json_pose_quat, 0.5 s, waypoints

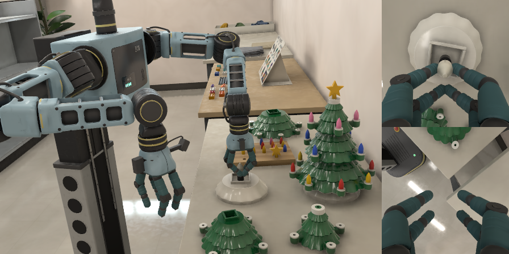R 343 -367 970, 0 0 -100, 87 -50 0, 36, tips 19 -26 131, 19 26 131, -19 26 131, -19 -26 131. L 428 55 846, 0 0 -100, 93 38 0, 15, tips 19 15 130, 19 -16 131, -19 -5 127, -19 5 127. Base. Camera 687 -1044 1406, -33 88 -33, 94 32 -9
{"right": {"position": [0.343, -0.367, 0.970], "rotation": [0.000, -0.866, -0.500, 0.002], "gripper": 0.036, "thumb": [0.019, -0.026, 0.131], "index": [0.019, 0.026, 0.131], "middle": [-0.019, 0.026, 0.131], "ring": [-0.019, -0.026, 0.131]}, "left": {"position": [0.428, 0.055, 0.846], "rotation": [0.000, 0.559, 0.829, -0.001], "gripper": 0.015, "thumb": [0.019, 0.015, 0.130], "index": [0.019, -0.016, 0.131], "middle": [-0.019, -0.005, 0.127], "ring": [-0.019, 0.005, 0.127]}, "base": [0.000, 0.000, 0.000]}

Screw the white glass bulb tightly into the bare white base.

{"right": {"index": [0.019, 0.027, 0.131], "middle": [-0.019, 0.027, 0.131], "ring": [-0.019, -0.027, 0.131]}, "left": {"position": [0.405, 0.061, 0.847], "rotation": [-0.001, 0.940, 0.343, -0.001], "gripper": 0.000, "thumb": [0.019, -0.008, 0.119], "index": [0.019, 0.015, 0.113], "middle": [-0.019, 0.017, 0.112], "ring": [-0.019, -0.018, 0.112]}}
